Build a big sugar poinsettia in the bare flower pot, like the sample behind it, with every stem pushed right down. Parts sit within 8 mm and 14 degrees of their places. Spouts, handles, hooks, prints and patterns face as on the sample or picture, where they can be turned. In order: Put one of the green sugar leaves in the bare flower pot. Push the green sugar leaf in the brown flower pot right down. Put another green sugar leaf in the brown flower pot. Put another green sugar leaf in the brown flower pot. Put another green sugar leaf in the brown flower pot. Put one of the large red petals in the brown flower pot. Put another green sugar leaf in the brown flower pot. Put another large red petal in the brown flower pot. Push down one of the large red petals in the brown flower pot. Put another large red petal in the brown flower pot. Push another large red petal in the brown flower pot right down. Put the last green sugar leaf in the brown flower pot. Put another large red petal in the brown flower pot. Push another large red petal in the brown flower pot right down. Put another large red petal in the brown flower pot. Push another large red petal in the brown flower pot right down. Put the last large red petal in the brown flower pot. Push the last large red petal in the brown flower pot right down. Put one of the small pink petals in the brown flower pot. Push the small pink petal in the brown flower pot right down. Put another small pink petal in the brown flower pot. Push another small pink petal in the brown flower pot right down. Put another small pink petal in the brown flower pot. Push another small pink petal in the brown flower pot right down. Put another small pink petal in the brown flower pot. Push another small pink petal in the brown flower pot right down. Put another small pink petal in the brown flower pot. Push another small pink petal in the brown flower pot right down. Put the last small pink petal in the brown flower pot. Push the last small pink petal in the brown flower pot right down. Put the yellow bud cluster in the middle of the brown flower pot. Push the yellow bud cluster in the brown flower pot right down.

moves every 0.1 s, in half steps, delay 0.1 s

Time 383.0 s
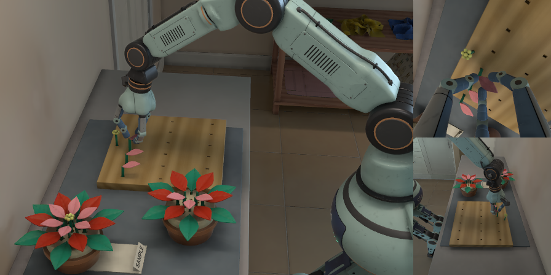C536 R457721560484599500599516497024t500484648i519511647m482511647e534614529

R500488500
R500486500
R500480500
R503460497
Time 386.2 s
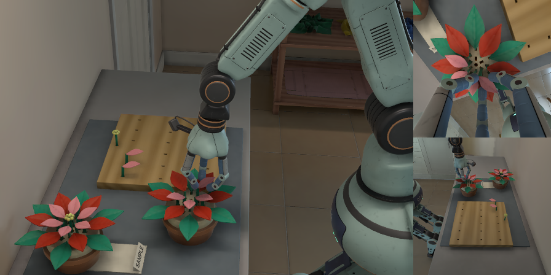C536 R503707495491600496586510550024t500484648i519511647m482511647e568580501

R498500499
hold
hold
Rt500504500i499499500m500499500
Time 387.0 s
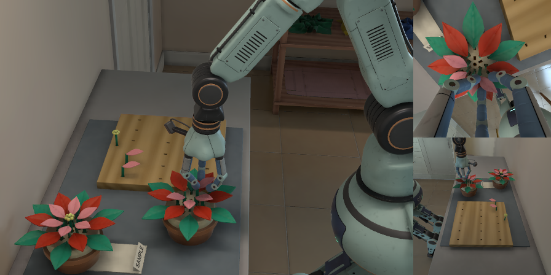C536 R503707495495600498586505550021t500488647i519510647m481510647e565581501

Ri495500499m503501499
hold
hold
hold
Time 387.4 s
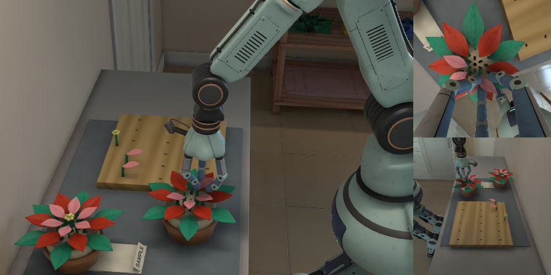C536 R503707495495600498586505550019t500490647i518510647m480510647e565581501

R499502502496500501500
R498504506493498502500
R498502506496498499500
R499502502502500494500
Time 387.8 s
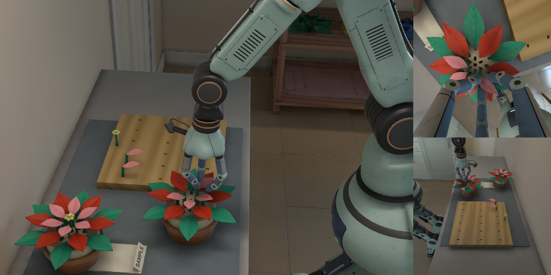C536 R503707496495600495586507551019t500490647i518510647m481510647e565581501

R497506497504500489500i501501500m502500500
R495508496507500488500m504500500
R496510499506500489500i502501500m504500500
R498508499
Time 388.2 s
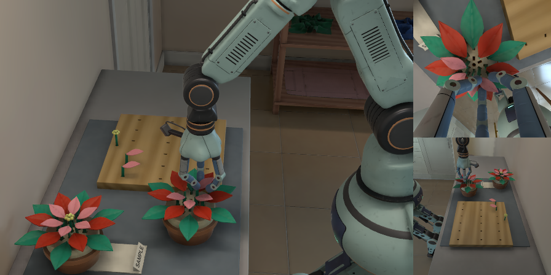C536 R503708496502600498586499551020t500491646i519511647m481512647e562583501

Rt500498501i499500499m504498498
R500506500501500498500i497499499m503498499
hold
hold
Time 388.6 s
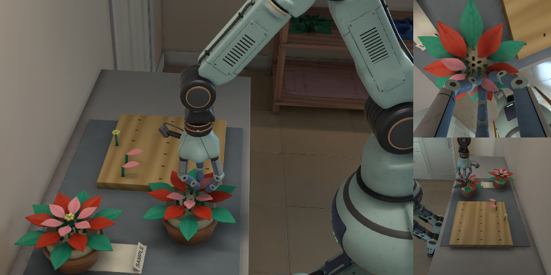C536 R502708496504600499586497551020t500492646i520511647m482512647e560584500

R500500500t500499501i499500500m500499500
R500494500t500499500i501500500m500501500
R504492501499502502500t500498500i502501500m498502500
R511492504500502506500t500496500i504503500m497503500
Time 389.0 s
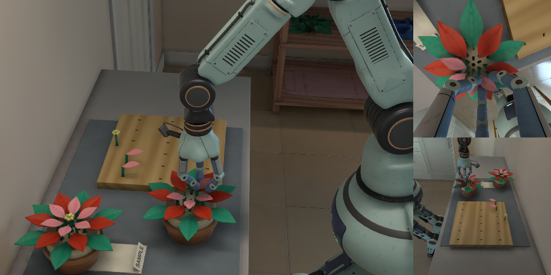C536 R502707496504600499586497550021t500491646i520511647m481512648e560584500

R518492509498504510500t500488500i505504499m495503499
R522494510498504512500t500489500i503502500m499500499
R520496509498504510500t500491500i499499500m501498499
R517498506499504508500i496498501
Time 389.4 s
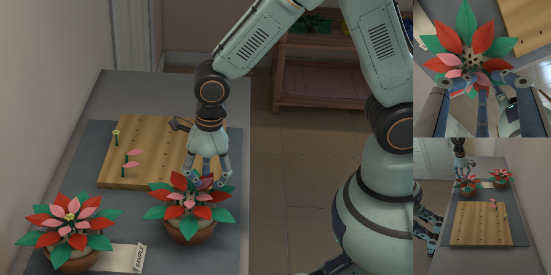C536 R506706497497600498588504548034t500480646i525514646m478514647e566581501

R509500503i496498500
hold
hold
R496502499503498492500t500503500i496498500m504498500
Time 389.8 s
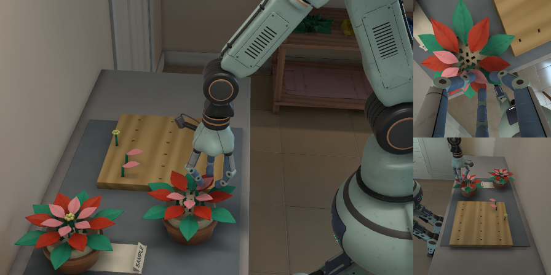C536 R508706498494600497588507547031t500477646i521512647m479512646e569579501

R492502497504498489500t500504498i493496497m507496497
R492504497503500492500t500503500i497498500m503498500
R496506499501500496500t500506498i492495496m508496496
R496504499t500512495i485491492m514492492
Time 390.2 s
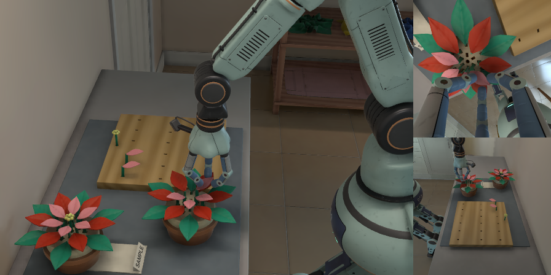C536 R507707498500600500588501547022t500481645i516509646m484509645e566581501

R495504496t500515493i480489488m519489489
R495506496t500495503i505503503m495503504
Rt500490506i507505504m493506505
R500510500499500504500t500486507i508506505m492507505
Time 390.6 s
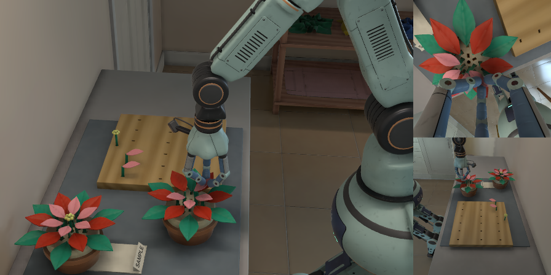C536 R506707497500600500588500548012t500487643i513507645m487506645e565581501

R504510501498500506500t500491504i504503502m496503502
R506508502i500501500m500500499
R502510501i499499499
R502510501499500502500t500500499i499499499m501499499
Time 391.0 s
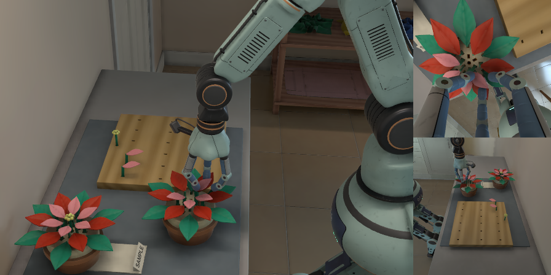C536 R506708497497600499588504548028t500475649i518511647m482511647e566581501

R504510501499500504500t500501499
Rt500502499
R503508499
R499508497504500495500t500504499
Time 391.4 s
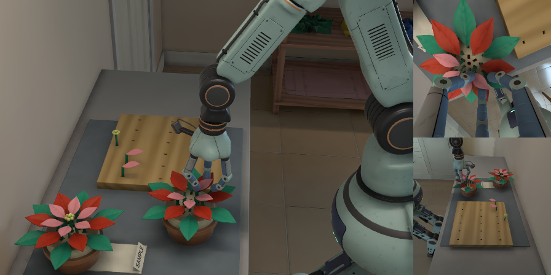C536 R506709497494600498588506548027t500476647i517510647m483510647e566581501

R497508497506500489500
Rt500503500
R502510501
R508512503499500504500
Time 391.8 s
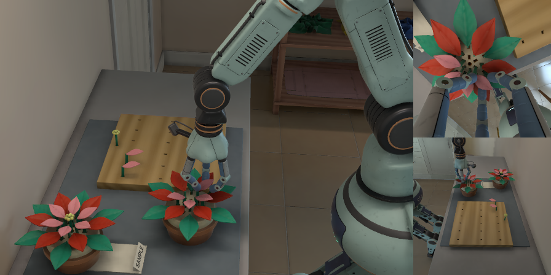C536 R505709497498600500588502548024t500481646i518510647m483510647e564582500

R509514503495500507500
Rt500499502i499500500
R503514503501502496500t500498502
Rm501499500
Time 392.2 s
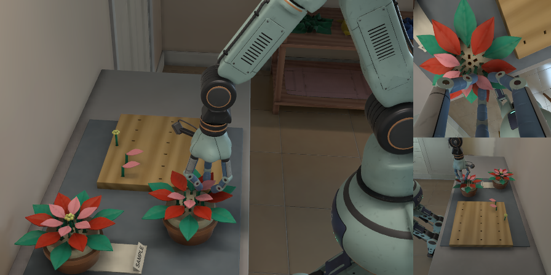C536 R506709497493600498588507548024t500482646i518511647m482511647e566581501

R502514501t500496502i498499499m502499499
Ri498498499
Rt500495503m503498499
Rt500494503
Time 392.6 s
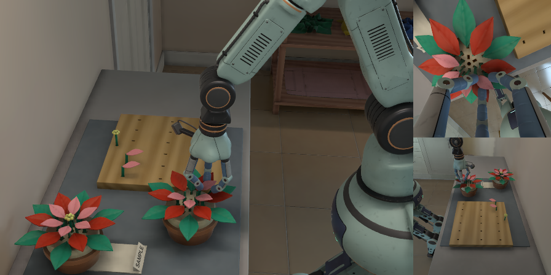C536 R506710497494600498588506547024t500483645i518511647m482511647e565581501

R500512500501500496500t500493503i497498498
R496510499503500491500m503498499
R492508497505500485500t500492504
R491508497505500485500
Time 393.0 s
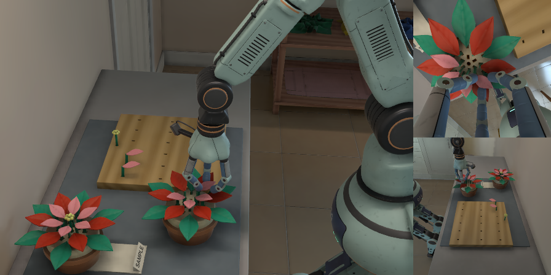C536 R506710497497600500588502547024t500482646i518510646m482509647e564582501

R491506495505500485500t500493503i497499499
R495506496506500489500m503500499
R498508499
R504508501500500500500t500496501
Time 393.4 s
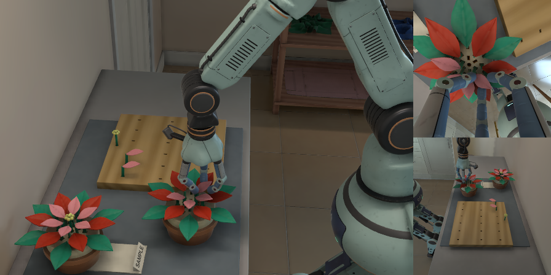C536 R504710496505600504588494547024t500479648i517509646m483509647e560584500

R505510504496500505500t500497501m502500499
R505510504496500505500i497500500
R504510501t500498501
R500510500501500496500t500499500i498500500
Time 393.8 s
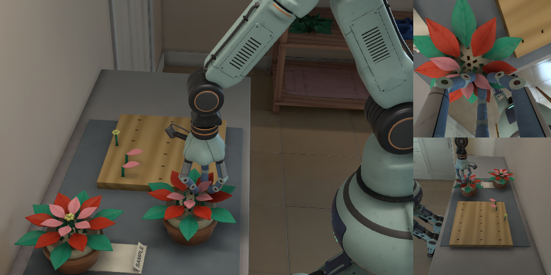C536 R505710497502600501588498547024t500478648i516509646m484509646e561583500

R498510499505500491500
R498510499t500500501m500501500
Rt500500501i500499500
hold
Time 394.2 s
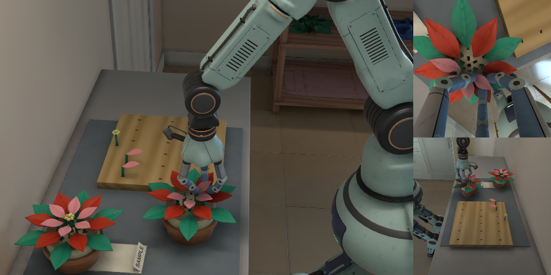C536 R504710496504600503588495547024t500479647i516511647m484511646e560584500

Rm500499500
Rt500500501m499499500
R506512502497500503500
R511512504495500509500m499499500
R512514507497500509500i500498499
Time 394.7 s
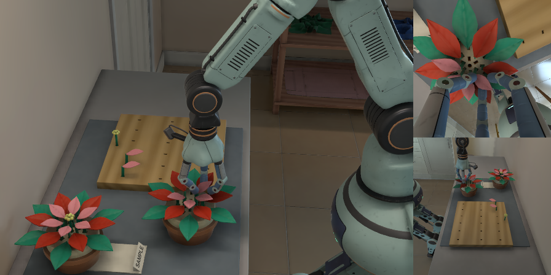C536 R504711496501600501588499548024t500480647i517510647m483510646e561584500

R511514506497500508500i500500499
R506514502501500498500t500501500i501500500
R501514498504500489500
R499514497t500501500
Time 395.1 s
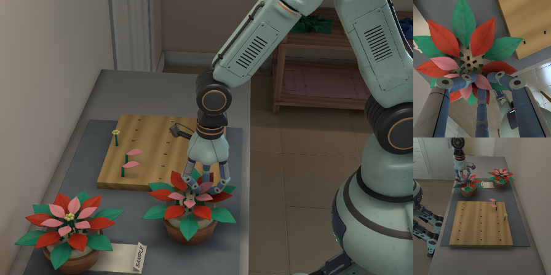C536 R505711497497600500588503548024t500480647i517510647m483510646e563582501

hold
R508516503499500502500m501500500
R509518503496500505500t500498501i499500499
Rt500497502
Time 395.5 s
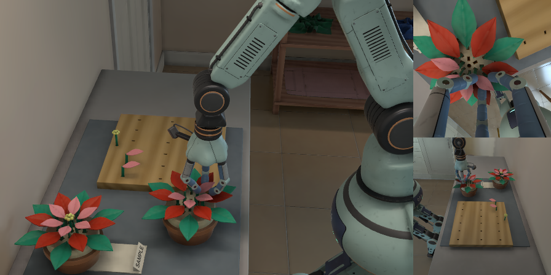C536 R505711497496600499588504548024t500482645i518510647m482511647e562583501

R504516501501500496500i498499499m502499500
Rt500496503
R504514501
hold
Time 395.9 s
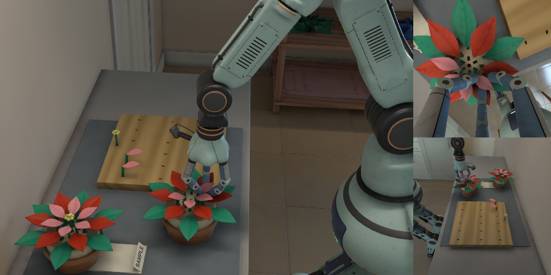C536 R506712497496600499588504548023t500482646i518510647m482510647e563582501

Rt500495503i498499500
hold
R500514500503500491500i497499499
R498514499505500487500t500495502m502500499
R498514499504500489500t500494502m502500499
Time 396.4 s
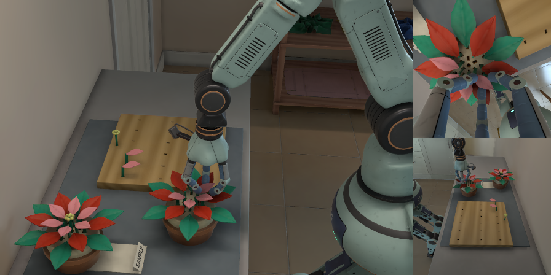C536 R505711497498600500588502548024t500482646i518510647m482510647e562583501

hold
R504514501500500500500t500493503
R505514504499500504500i497498499m503499499
Rt500493504
